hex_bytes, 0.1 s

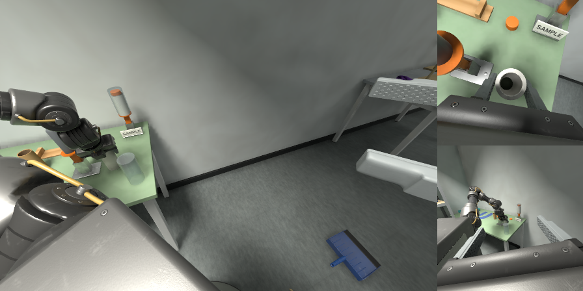R 157 83 130, -82 7 57, 56 -17 81, 110. L -456 459 467, -25 85 47, 88 0 47, 57. Camera 536, 0 66 75, 100 0 0

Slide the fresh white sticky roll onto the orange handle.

8008008008008008000007FB8028378008008007BF
